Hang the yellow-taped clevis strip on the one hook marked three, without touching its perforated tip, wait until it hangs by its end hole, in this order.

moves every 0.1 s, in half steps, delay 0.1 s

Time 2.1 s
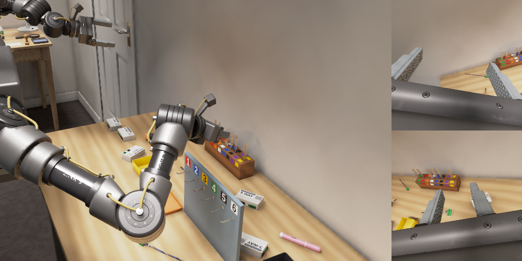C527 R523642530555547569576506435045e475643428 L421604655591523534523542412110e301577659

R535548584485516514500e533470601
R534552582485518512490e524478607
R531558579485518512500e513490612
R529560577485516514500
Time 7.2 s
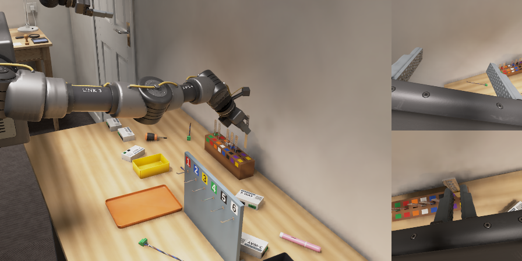C527 R548667581556576532549500413013e472608507 L421576655591523534523542412110e300548658

R500460500e500460500 L499460498e500462500
R500460500e500462500 L499460498e500462500
R499462498e500462500 L500462500e500462500
R500464500e498462501 L500464500e501464502
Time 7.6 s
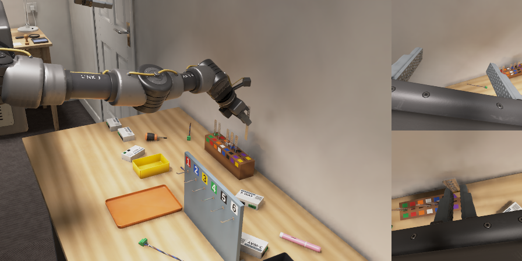C527 R548658581556576532549500413013e472600507 L421567655591523534523541412110e300540658

R500472500e497466503 L500472500e502472506
R498486501e497478503 L500486500e502486506
hold
hold
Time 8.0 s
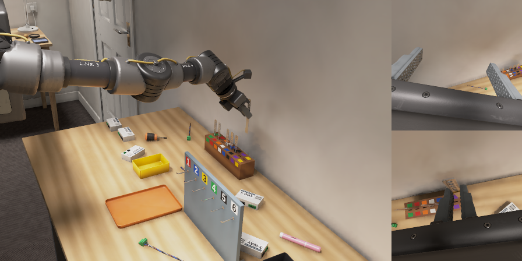C527 R548653581556576532549500413013e471593507 L421562655591523534523542412110e301534659

hold
L499496498
hold
R492498494
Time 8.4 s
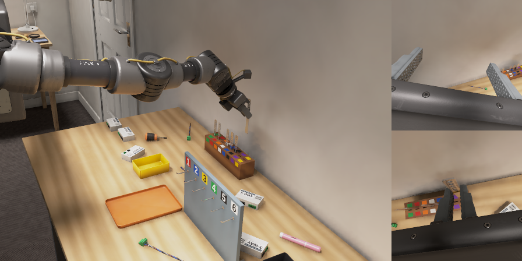C527 R548653581556576532549500413013e471593507 L421562655591523534523542412110e301534659

R478500487
R456504476
R434506464499496502500
R417508452499492502500
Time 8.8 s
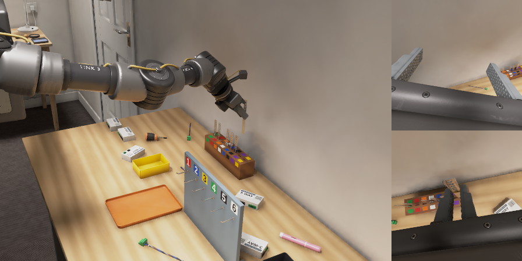C527 R543653579557576532549500413013e474597499 L421562656591523534523541412110e300534659

R405508447497488505500
R399508446495486505500
R399508448496484507500
R399510448496482507500
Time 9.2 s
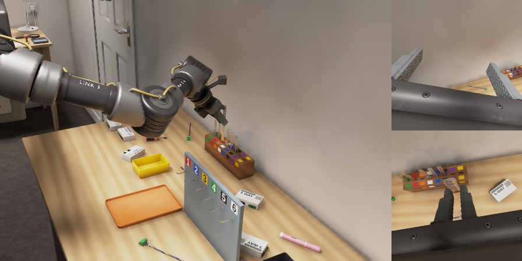C527 R524654568553578535556499417013e477607481 L421562655591523534523542412110e300535659

R399508446496482507500
R401508446493484506500e507496457
R399508446493486506500e519466462
R401510446495490505500e524450467
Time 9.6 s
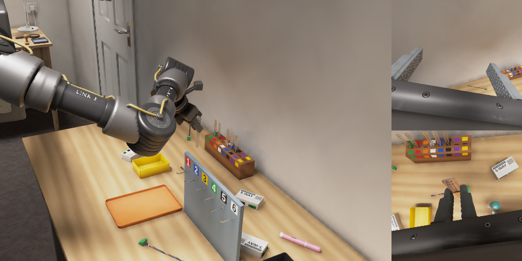C527 R503656557545580539566500425013e476612470 L421562655591523534523542412110e301534659

R400510444495494505500e524448481
R403510439e525442491
R410510433497500505500e521432503
R427512420497504503500e522428505
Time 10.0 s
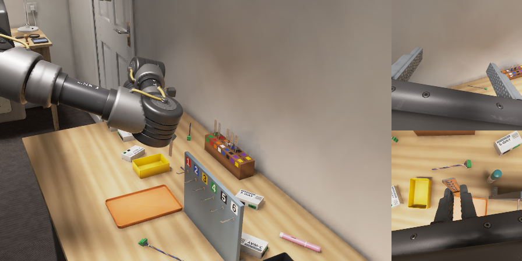C527 R481658545541582539570499428013e481601465 L421562655591523534523542412110e301534659

R444512405499508502500e517426502
R470514394498512501500e516428490
R502514390498516501500e511436458
R531512392500520500500e505452410
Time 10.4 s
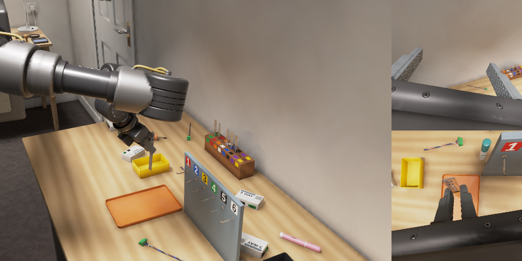C527 R469660526543582537566500425013e485587464 L421562655591523534523542412110e301534659

R551510397502520499500e487486357
R564510404503518497500e463516322
R569510411503516495500e444528320
R568506420503512495500e433520340
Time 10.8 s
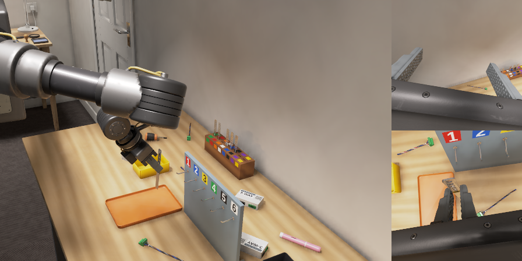C527 R478663505548582531555500416013e483583437 L421562655591523534523541412110e300535659

R557502435503508495500
R547500452
R535500468501502498500
R522502480
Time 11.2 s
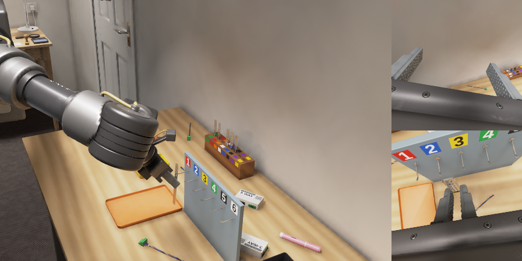C527 R491664491552580529549500413013e470586411 L421562655591523534523542412110e300534659

hold
R501500498
hold
hold
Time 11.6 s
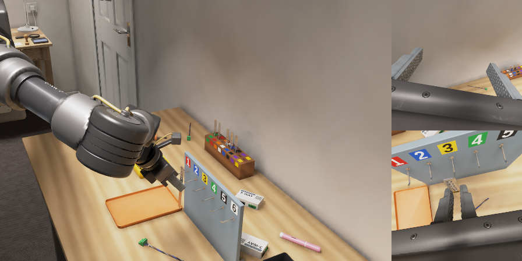C527 R494664488553580529549500413013e468586406 L421562655591523534523542412110e301534659

R501510502
R503522503501500498500
R508538506503500495500
R512550507504500493500
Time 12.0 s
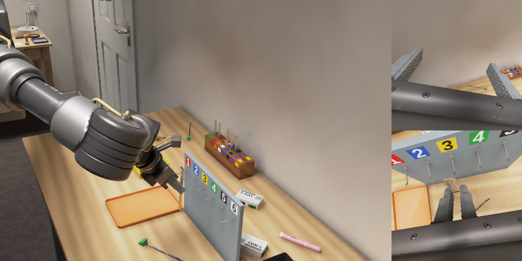C527 R494668489554579529548500413013e467587406 L421562655591523534523542412110e301534659

R514556507504500493500
R514554507504500493500
R515544509
R515532509
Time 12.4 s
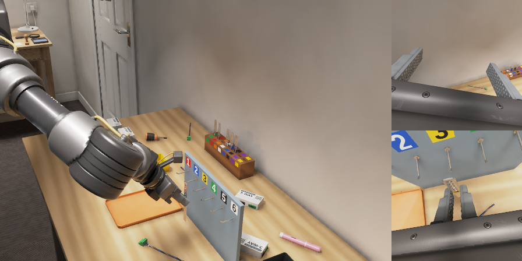C527 R497679490557576531548499412013e465596406 L421562655591523534523542412110e301534659

R515522509
R510516508
R505508505
hold
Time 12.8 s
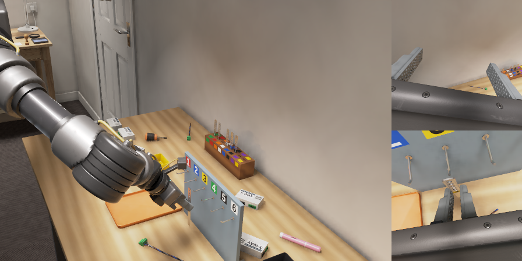C527 R500684492558576531548500412013e465600409 L421562655591523534523542412110e301534659

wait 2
R502500501
R507500502
R509502504
R509504504
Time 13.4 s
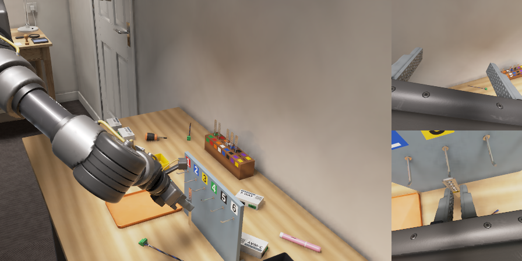C527 R500684492558575531548500412013e465600409 L421562655591523534523542412110e301534659

R507504504e506498509
R507504504e506498509
R507504504e506498509
R507504504e504502507
